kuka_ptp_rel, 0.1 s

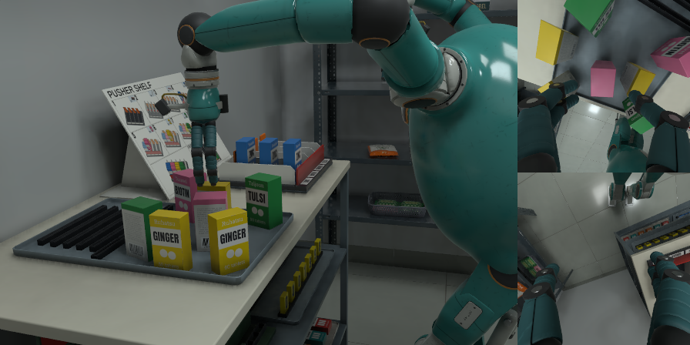R joints 114 83 -53 131 125 -103 -9, 310 -206 247, 0 -1 -100, 0 100 -1, 126, tips 0 -75 146, 12 74 147, -12 74 147. L joints 91 131 -81 101 -69 84 -58, 286 602 151, -1 0 -100, 65 -76 -1, 73, tips 0 45 145, 12 -45 147, -12 -45 147. Torso joints 439. Base. Camera -387 1252 400, 63 -73 -27, -77 -64 -4

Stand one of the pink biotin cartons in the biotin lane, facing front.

R: PTP_REL {A1 0.06, A2 -0.12, A3 -0.03, A4 -0.02, A5 0.00, A6 -0.02, A7 0.10}
L: PTP_REL {A1 -0.34, A2 -0.15, A3 -0.80, A4 -0.05, A5 -0.05, A6 -1.08, A7 -0.30}
L: GRIP(64.1)
